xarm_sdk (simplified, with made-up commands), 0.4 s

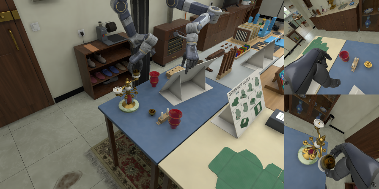R 351 -191 242, 0 -1 -100, 5 -100 1, 40, tips 14 18 124, 23 75 125, 6 72 125, -10 43 56, -22 42 51. L 575 51 343, -4 -17 -98, -97 25 0, 48, tips 15 -4 124, 15 -89 125, 6 -44 74, -10 -40 66, -21 -40 59. Base. Camera 1410 -500 917, -74 25 -63, 32 95 0
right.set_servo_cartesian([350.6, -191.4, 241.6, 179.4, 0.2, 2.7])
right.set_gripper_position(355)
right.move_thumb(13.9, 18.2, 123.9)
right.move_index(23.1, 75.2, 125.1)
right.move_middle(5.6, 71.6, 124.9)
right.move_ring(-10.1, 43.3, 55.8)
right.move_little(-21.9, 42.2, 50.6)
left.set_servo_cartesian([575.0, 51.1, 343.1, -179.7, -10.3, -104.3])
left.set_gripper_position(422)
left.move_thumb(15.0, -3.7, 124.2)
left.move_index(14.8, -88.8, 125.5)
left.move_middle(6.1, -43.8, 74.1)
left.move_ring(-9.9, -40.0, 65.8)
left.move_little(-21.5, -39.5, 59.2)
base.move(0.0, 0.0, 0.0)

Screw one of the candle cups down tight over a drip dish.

right.set_servo_cartesian([349.4, -191.1, 241.1, 179.5, 0.1, 2.8])
right.set_gripper_position(219)
right.move_thumb(23.1, 34.2, 120.9)
right.move_index(21.4, 65.1, 123.1)
right.move_middle(5.5, 67.0, 123.6)
right.move_ring(-10.2, 43.6, 55.6)
right.move_little(-21.6, 42.2, 50.5)
left.set_servo_cartesian([575.2, 51.0, 343.0, -179.8, -10.3, -104.3])
left.set_gripper_position(426)
left.move_thumb(15.0, -3.4, 124.2)
left.move_index(14.8, -89.4, 125.5)
left.move_middle(6.1, -43.7, 73.3)
left.move_ring(-9.9, -40.0, 65.2)
left.move_little(-21.2, -39.5, 59.0)
